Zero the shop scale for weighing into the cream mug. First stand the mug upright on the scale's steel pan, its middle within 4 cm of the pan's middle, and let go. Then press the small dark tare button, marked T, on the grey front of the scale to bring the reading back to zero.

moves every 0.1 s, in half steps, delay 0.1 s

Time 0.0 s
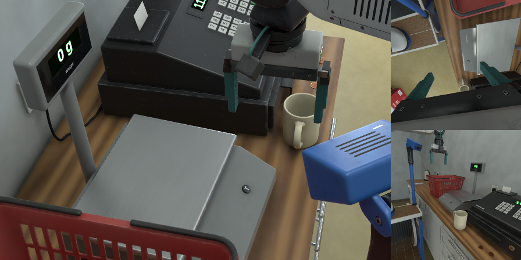C544 R515648408500600500404500526110

hold
R502504508
R506512519500498500500
R510526539500494500500
R516540560500490500500
R523548577500486500500
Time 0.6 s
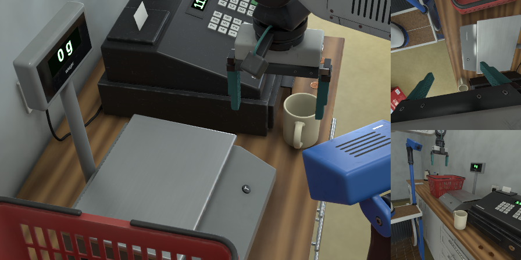C544 R518654417500600500402500522110

R525552582500484500500
R524556587502482499500
R524554587502480499500
R524554587500480500500
R524554587500480500500
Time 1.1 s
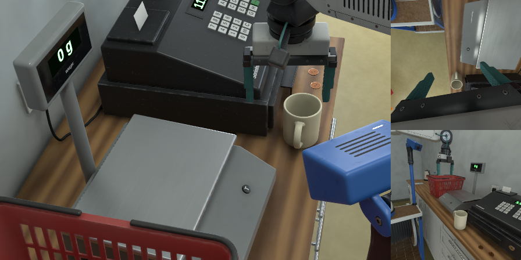C544 R525669441500600499400500504110

R524556587502478499500
R524556587502478499500
R524554587502480499500
R524554587502480499500
R525558584502480499500
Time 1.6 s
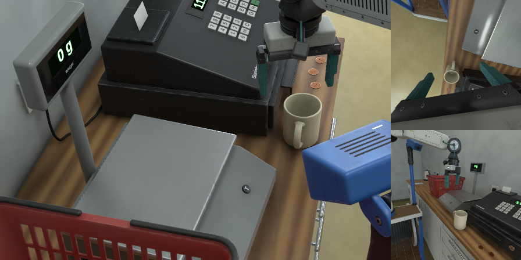C544 R532684465500600499401500484110

R525560582502480499500
R522564579502482499500
R520570573500484500500
R515572558501486502500
R510570541502488501500
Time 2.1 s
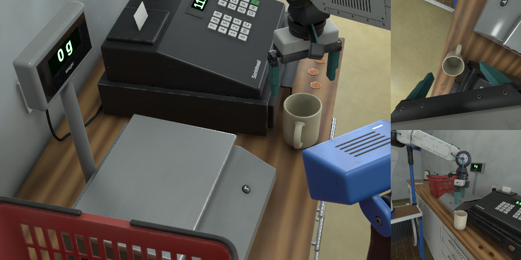C544 R537703486500600499405499467110

R507554523
R503536510500498500500
R501518502
hold
R499500498502500499500
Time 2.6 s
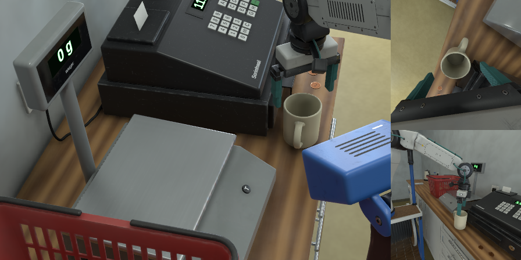C544 R538712489500600500407500464110

hold
R500498500
R501506502
R502520501
R502542499
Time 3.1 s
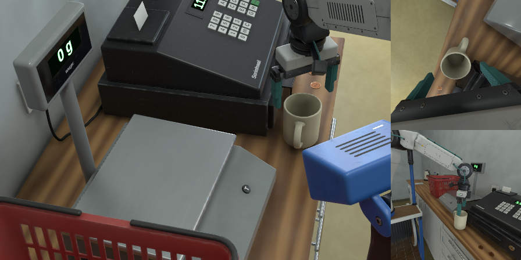C544 R539714489500600500407500464110

R502560499
R500564500
R500552500500500500460
R500538500500500500460
R500524500500500500460
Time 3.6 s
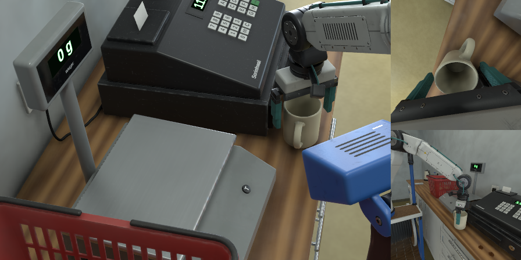C544 R539729489500600500407500464110

R500512500
R500504500500500500460
R500504500500500500490
R500504500500500500490
R500504500500500500490
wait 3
R502488499
R502468499
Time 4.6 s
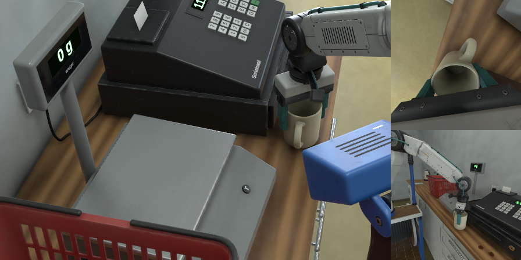C544 R539730489500600500407500464079

R500432500
R498410501
R499420498
R500444500
R500472500
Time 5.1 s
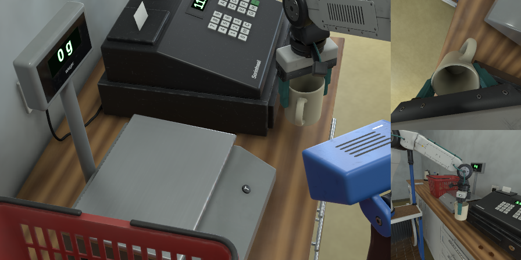C544 R539711489500600500407500464079

hold
hold
R499484498
R497468497
R482446489
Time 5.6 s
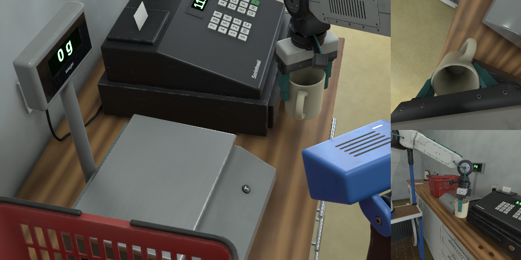C544 R538707489500600500407500464079

R464434477
R440438462
R423456452
R412474445
R410488444
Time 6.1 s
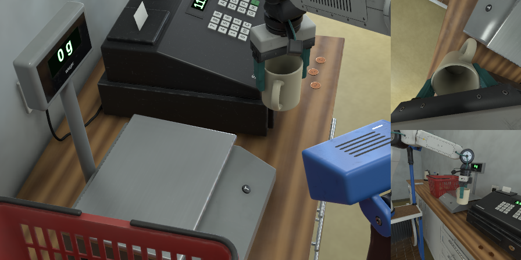C544 R521694478500600500407500464079

R407496442
R407500442
R407502442
R407502440
R407500440
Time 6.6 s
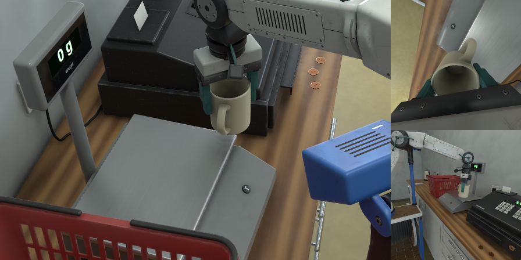C544 R495694462500600500407501464079

R407502442
R410506444
R412512443
R420520449
R435530459
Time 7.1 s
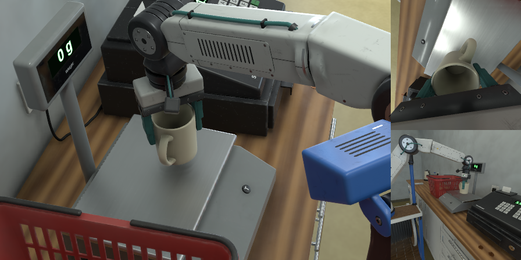C544 R470697446501600500407501464079

R461530476
R483524491
R495514497
R499510498500500500531
R502506499
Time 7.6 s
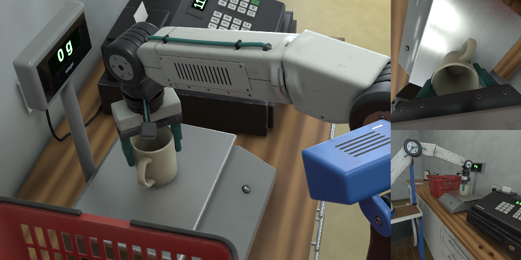C544 R464704443500600500407500464079

R500504500
hold
hold
R502500499
hold
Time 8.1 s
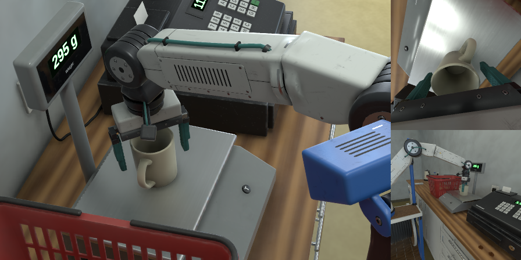C544 R464704443500600500407500464110

hold
hold
R500486500
R500468500
R504440499
R512420498501500502460
